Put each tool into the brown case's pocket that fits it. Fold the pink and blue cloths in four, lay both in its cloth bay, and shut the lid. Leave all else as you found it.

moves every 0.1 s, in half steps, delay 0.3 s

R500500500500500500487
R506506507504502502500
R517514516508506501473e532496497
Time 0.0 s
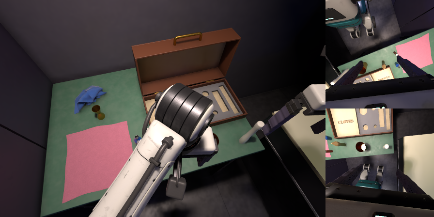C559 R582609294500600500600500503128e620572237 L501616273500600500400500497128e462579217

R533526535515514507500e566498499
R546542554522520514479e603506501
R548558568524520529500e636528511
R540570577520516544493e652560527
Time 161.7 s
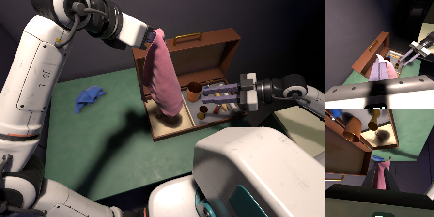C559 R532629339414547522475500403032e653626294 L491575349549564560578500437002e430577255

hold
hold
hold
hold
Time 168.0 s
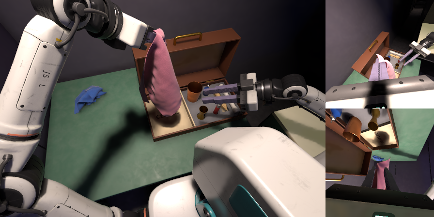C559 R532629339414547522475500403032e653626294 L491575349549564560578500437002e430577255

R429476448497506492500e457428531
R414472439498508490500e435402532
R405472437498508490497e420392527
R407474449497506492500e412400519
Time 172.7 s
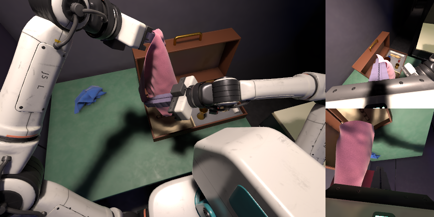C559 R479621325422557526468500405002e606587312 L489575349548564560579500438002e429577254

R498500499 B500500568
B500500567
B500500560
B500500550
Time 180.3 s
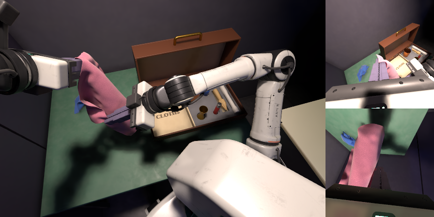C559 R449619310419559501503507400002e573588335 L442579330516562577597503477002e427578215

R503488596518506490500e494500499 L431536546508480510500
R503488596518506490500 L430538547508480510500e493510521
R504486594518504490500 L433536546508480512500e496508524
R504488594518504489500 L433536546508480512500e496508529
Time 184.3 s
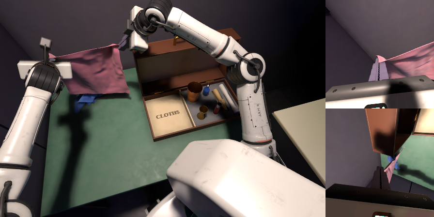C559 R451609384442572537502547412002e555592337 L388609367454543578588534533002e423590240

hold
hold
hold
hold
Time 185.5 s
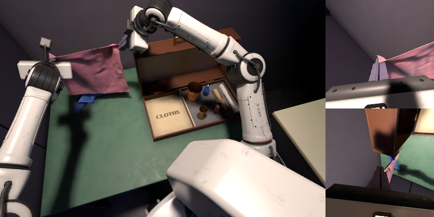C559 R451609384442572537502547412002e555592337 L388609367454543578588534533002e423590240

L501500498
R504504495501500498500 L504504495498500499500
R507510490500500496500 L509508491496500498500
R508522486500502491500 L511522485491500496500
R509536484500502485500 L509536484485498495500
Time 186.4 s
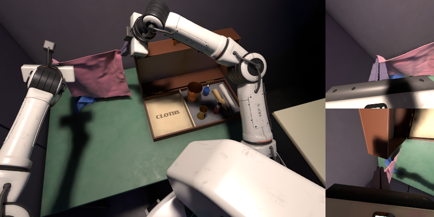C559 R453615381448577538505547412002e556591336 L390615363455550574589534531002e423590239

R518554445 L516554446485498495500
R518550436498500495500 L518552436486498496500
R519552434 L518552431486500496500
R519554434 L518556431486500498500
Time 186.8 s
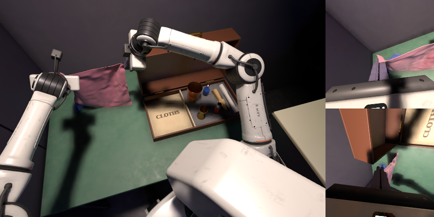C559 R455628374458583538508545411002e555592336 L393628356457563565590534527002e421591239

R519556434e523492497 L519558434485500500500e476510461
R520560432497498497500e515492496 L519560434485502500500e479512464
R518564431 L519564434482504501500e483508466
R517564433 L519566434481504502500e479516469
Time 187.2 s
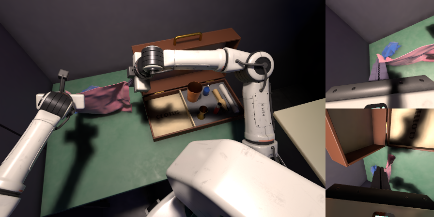C559 R459640360459583538508544411002e561591337 L397639342458569558591535524002e418590229

R517564433 L522568433481506502500e474526471
R517566433497500497500 L521568435484506502500
R517566433 L519566434484506502500
R517566433 L519566434482506501500e477532474
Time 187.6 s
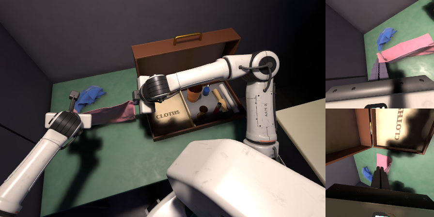C559 R463654345460584537510544410002e563589336 L401653327458576551591539516002e413593221

R518564431 L521564435483506499500e476534476
R518562431499498497500 L519562434483506499500
R518556431497498497500 L520558432484506502500
R517554433 L522556433485506500500e482534477
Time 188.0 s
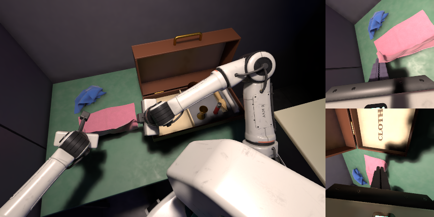C559 R467668330461585536510543410002e560589335 L406668313460581543591541507002e408599215

R516550437 L519550434483504499500e483534479
R516544441499500497500 L516546441483504499500
R514536454e462498478 L514538454486502498500
R509530467 L511530466490500498500e492516494
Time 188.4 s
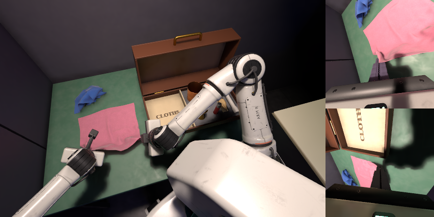C559 R471680316462586535511542410002e552588332 L410680298462585536591542499002e404605209

R505520478 L507520479492500499500e491520500
R502510490498498499500 L502512490e493516501
R502504496 L500506496496500498500e497508501
hold
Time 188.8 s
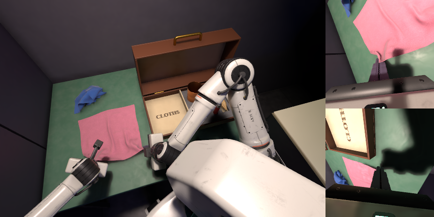C559 R473688306463586535511541410002e543588327 L413688289463589528591540494002e402609206

R500502500
hold
hold
hold
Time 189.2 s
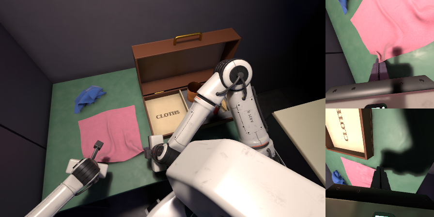C559 R474689305463587534512540409002e542588327 L413689288464589526592539493002e401611206

hold
R500498500500500500520 L499500502497500501512
R500496500500500500528 L499498502493500501526
L498498504487498499500
L498498504484498497527
R500498500 L498492505483498494500
L497484507483498490500
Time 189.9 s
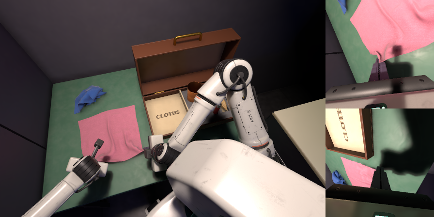C559 R474688305463587534512540409008e542588327 L413688288463590523592539492006e401610208

R500496500 L497468507485498484500
R500492500 L499458508490496482500
R499480502 L497456512498482479500
R496470505497500501500 L494464517503466479503
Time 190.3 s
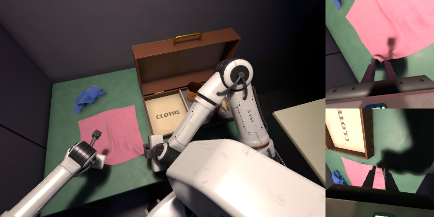C559 R474688305463587534512540409030e542588327 L412686290469594511594532489029e403608215

R493466510493498501500 L489478524508444482500
R488466517487494499503 L483494527510424483500e506494520
R482470525484492497500 L481502531511410485500e507492523
R476474533477492496504 L481506533510404487504e507494527
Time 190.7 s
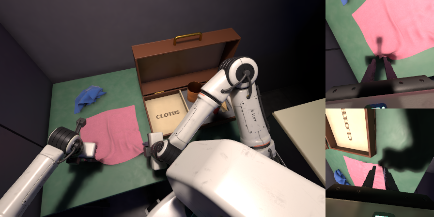C559 R473683306463587532512539409030e545587328 L411677293482598506598517506029e404606216

R471486544473490492500 L481508533508402486500
R469500554473488488500 L479508532508400488500
R469508554476488485500 L479508532505400489500
R472508551480488482500 L479508532502402490500
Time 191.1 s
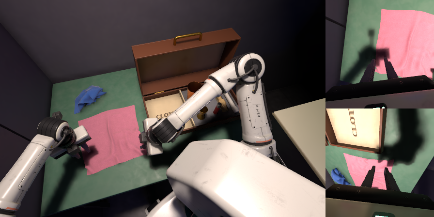C559 R469677312463591517518525405034e554591336 L407678299491599504573504568033e405605221

R477510547486490483500 L482506529500410491500
R479510541492492483500 L484506526499422493500e515496535
R484506530497494488500 L487504518500442496500
R488504521499498493500 L492502512499464497500
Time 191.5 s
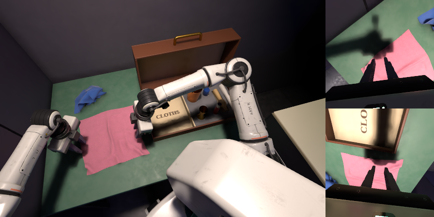C559 R463678324475597498528505404034e553603344 L403679306497600502507499600033e407606229

R494502513502500496500 L498502505498482499500
R498502505 L499500502
L500498500502498501500
hold
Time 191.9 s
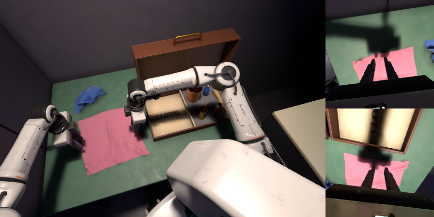C559 R460680330483598494532499405034e546608344 L400680310500600500469500595033e409606236

L500500500
hold
R500502500 L498502499
R499510502 L498512499
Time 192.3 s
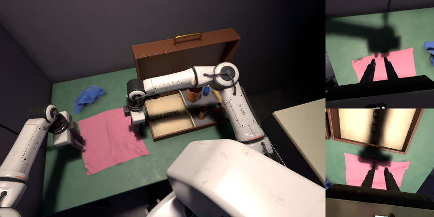C559 R459680330483598495532500405034e545608343 L400680310500600500468500595033e409606236

R498524505 L496524500
R499536508 L493536501
R499540506 L493540501
R498536504 L496536498
R499528502e496506500 L498528499e491518500
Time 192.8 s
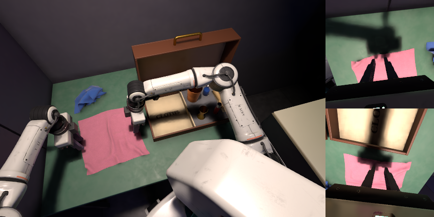C559 R459683331483598495532500405034e545609344 L400683310500600500468500595033e409607236

R500518500 L500520500e492518503
R500510500 L500512500e493514501
R500506500 L500504500e496508500
hold
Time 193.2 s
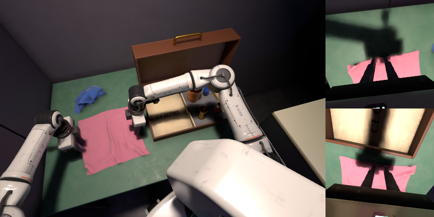C559 R459690332483598495532500405034e544612345 L399691310500600500468500595033e407611236

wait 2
R500500500 L500502500
R500502500 L500506500
R500506500 L500508500
R498506499 L500508500
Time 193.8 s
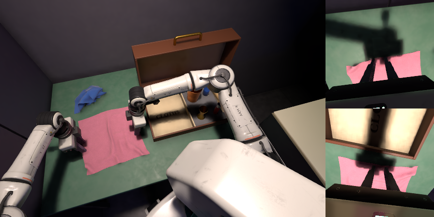C559 R459691332483598495532500405034e544612345 L399692310500600500468500595033e406613236

R498506499500500500490 L500510500498500499490
R499508497 L501512498
R501508498498500499490 L502512496500500500490
R502508496
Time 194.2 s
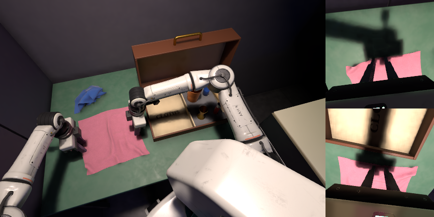C559 R459692332483598495532500405034e543613345 L399692310500600500468499595033e406613236

R501508498500500500490 L501510494
R502508496500498500490 L500510496498500499490
R502508496499500497490 L500510496498500499490
R502510496499500497500 L502512496500500500493
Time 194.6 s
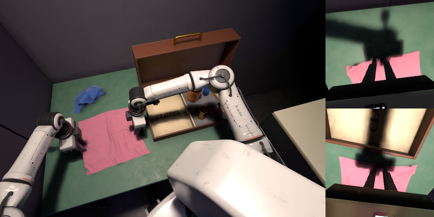C559 R459692331483598494532500405024e543613345 L399692310500600500468500595023e406613236

R502510496500500500490 L502512496500500500494
R501508498500500500493 L502510496498500499495
R501510498499500497495
L501512498
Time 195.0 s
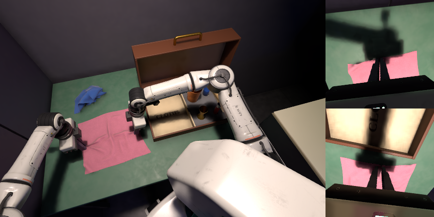C559 R459692331483598495532500405014e543613345 L399692309499600500468499595003e406613235

hold
hold
hold
hold
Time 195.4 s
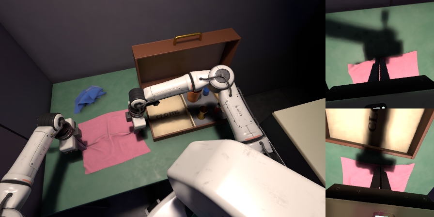C559 R459692330484598495532500405003e543613345 L399692309499600500468499595004e406613235

R502498501 L499502497
R504486502500498500500 L500490496499502497500
R503466499 L500470496
R506450496 L500450496
R509438491 L501436487501500503500
R511432481 L503430479500502504500
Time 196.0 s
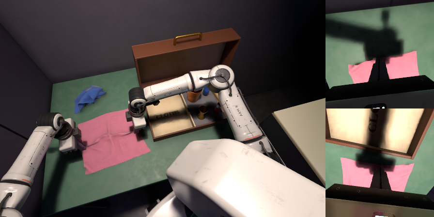C559 R459691330484599494532500405003e544612345 L399692309500600500468500595002e406613235

R512424468503500499500 L505424469498502504500
R514422460 L504422462497502503500
R516428455 L506426457497502503500
R518436451501500498500e509458475 L511434452495502502500
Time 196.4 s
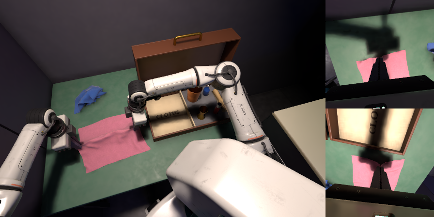C559 R461678328483598495532500405003e546606343 L399679306499600501469499595002e406607231

R518446445 L512446449495504502500
R519456438 L512456444497504503500
R521466435501500498500 L514464440497504503500e504482451
R522472433503502499500 L517470439497504503500
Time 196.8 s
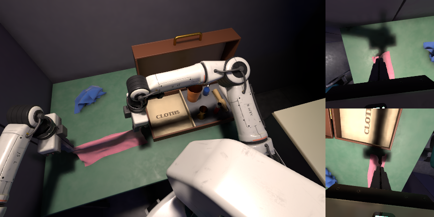C559 R464662319484599496532502405003e548597339 L401663297496600498470500595002e408601223

R519478438 L515478443496504505500
R514488449 L510488454496502505500
R508504468496500500500 L503504473494502504500
R503520488494500499500 L500520491491502505500
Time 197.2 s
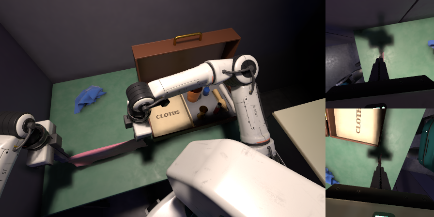C559 R469654305484599498532503405003e549591333 L404654284494600497473502596002e408598212

R497534512493500501500 L494536513490504507500
R492544527491498500500 L489544528492504507500
R490548542491498500500 L485546542492502507500
R486548551493498501500e505534528 L484546550491502509500
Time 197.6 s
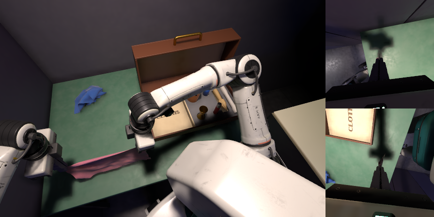C559 R471654297484599496531501405003e549589332 L406655278490599493475505597002e408598208

R485546557493498501500e504536526 L483546556491502509500
R482546558491498500500e501540527 L480546559493502510500
R482546560491500500500 L480548559494504508500
R483548561493500501500 L482546560492504507500
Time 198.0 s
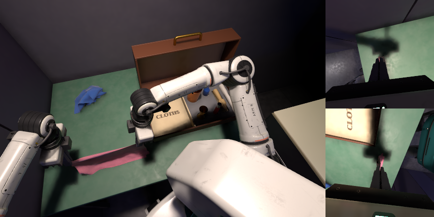C559 R468664305483598490533496406003e550597339 L403664286485598486477510597002e409598220

R483548561493500501500 L482548560492502507500
R483548561493498501500 L482548558491502509500
R485548557493498501500 L482548553493504510500
R488546551493500501500 L484544550494504508500
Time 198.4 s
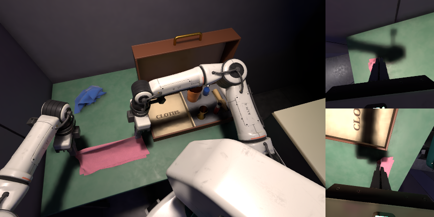C559 R465674317483597483534490406003e550606344 L399674299479596480478515596002e412602237

R490540542493500501500 L488538541494502508500
R492532532496500500500 L491532529494502508500
R496520518497500501500 L493522516496502505500
R499512508497498501500 L494512508497502503500
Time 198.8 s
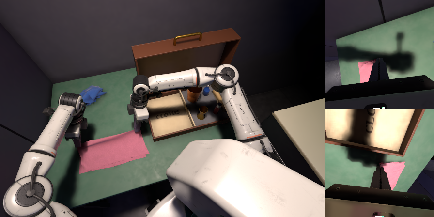C559 R461684329482596477534484407003e548616348 L396685311474593475478520596002e418610254

hold
R499502502
R499498502 L498500499
hold
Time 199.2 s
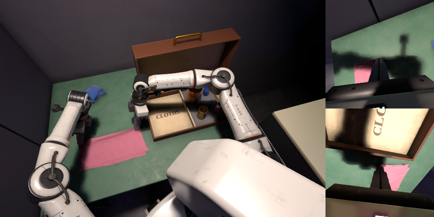C559 R460689333482595474535481408003e547620349 L395689315471591471478523595002e421615261

hold
hold
L498498499500500500528
L498496499
hold
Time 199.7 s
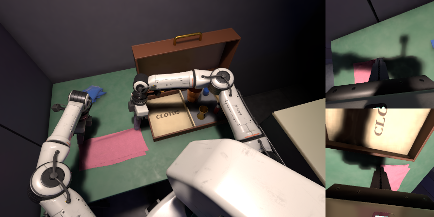C559 R460690334482595473535481408003e547621349 L395690315470591471479523595002e422615261

hold
L500494500
L502486501
R501500498499502502500 L506466501
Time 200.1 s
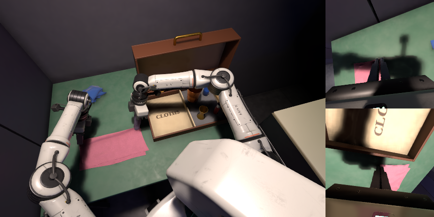C559 R460690334482595473535481408003e547621349 L394689315470591471479523595017e422615261

R499500497500502504500 L514452498502498496500
R499500497499502508500 L536448494507496490500
R499498497499500513500 L560456490510496483500
R501500498501502513500 L587476487513496475500e483466459
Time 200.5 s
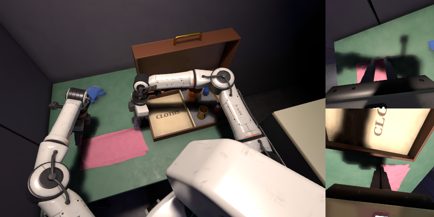C559 R460690334481594473535481408003e548621349 L395684315470591471479523595030e422614260

R501500498501502513500 L610494484516494470500
R499498497502502514500 L621500480513492466500
R499498497502502514500 L623502481511490466500
R501500498504504515500 L624504484517492468500
